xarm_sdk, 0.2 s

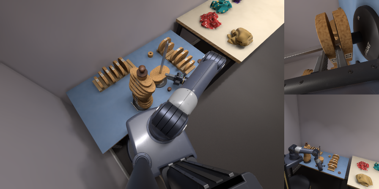R 434 -224 100, 63 78 0, 0 0 -100, 22. Base. Camera -2 131 876, 40 -14 -91, -33 -94 0
arm.set_servo_cartesian([433.7, -224.3, 99.8, -89.8, 0.0, -39.1])
arm.set_gripper_position(167)
base.move(0.0, 0.0, 0.0)

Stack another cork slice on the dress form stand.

arm.set_servo_cartesian([434.4, -223.3, 97.2, -89.9, 0.1, -39.1])
arm.set_gripper_position(279)
base.move(0.0, 0.1, 0.0)
